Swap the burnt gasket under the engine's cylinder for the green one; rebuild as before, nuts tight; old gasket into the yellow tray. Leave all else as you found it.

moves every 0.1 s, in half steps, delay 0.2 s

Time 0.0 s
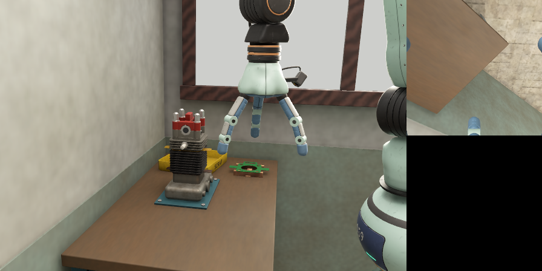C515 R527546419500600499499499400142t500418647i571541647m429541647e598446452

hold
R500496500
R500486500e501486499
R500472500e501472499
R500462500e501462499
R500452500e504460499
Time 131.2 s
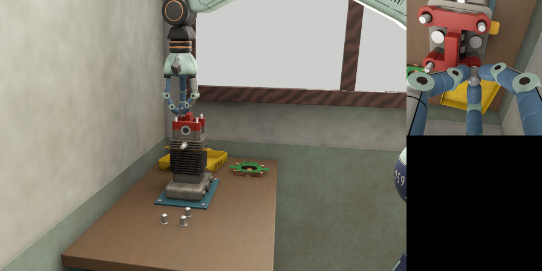C515 R484545499500600500416500555011t500487647i511506647m487508647e562456471

Rt500508495i490494493m510494494
Rt500511495i488493492m513493493
R501500501500498500500
R500498500500486500500t500509496
R500498500500466500500m511493494
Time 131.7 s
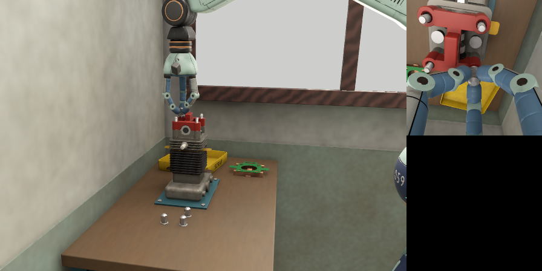C515 R484545499500600500416500554009t500488646i510505646m488507646e562456471

R500498500499432499500
R500498500499402499500
R500498500500392500500t500510495i487493492m513493493
R500498500500386500500t500512494i486492491m514492492
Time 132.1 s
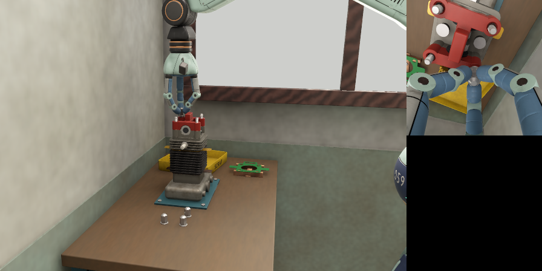C515 R484545499500600500402500519009t500488646i510505647m488506646e562456472

R500498500499388499500t500513493i484491490m516491491
R499498501499388499500
R500498500497388500500
R500500500497388500500
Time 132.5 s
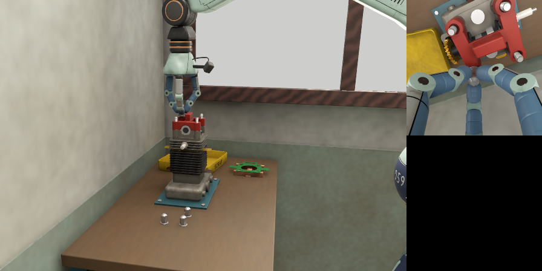C515 R484545499500600500421500438008t500488646i510505646m488506646e562456472

R499500499500388500500
R499500499500388500500
R499500499500388500500
R499498499499386499500
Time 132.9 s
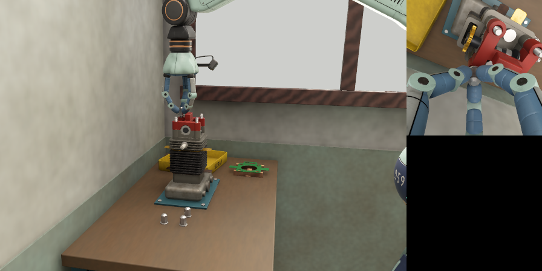C515 R484544500500600500495500400008t500488646i510505646m489506646e562456472

R499496499499386499500
R499496499497396500500
R500496497499434501500
hold
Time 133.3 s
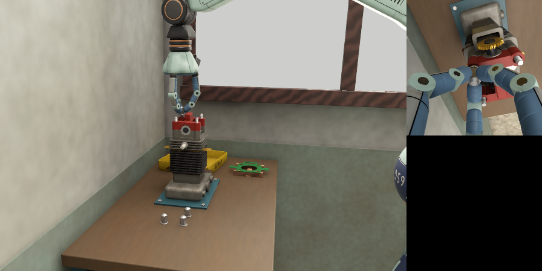C515 R484544500500600500572500431008t500488646i510505646m489507646e562456472

R501500499500496500500
hold
hold
R499494499
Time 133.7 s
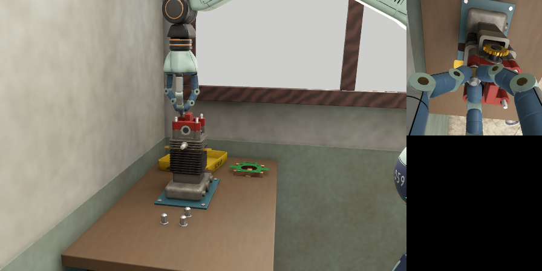C515 R484544500500600500584500446008t500488646i510505646m489507646e562455471

R499484499
R501474499
R501466499500502500500
R498466489500508500500m515490490
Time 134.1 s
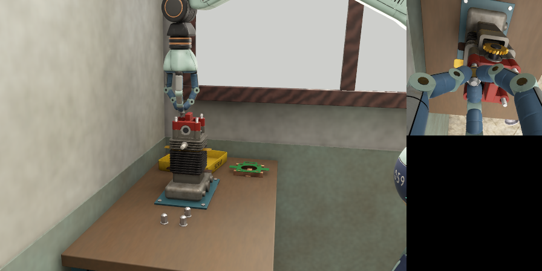C515 R484541499500600500584500446008t500488646i510505646m489507646e563454471

R494470473500516500500
R494482452500542500500
R494494436501568499500
R492498422501586499500
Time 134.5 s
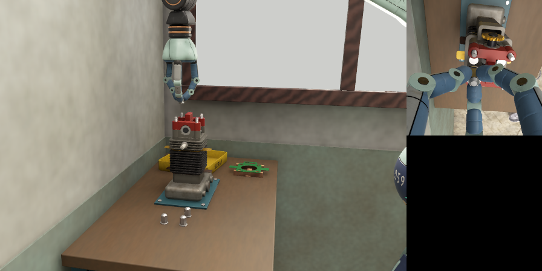C515 R483535496500600500581500441008t500488646i510505646m489507646e564452469

R489500416501594501500
R491504414501596501500
R491508414500598500500
R490524420500600500500
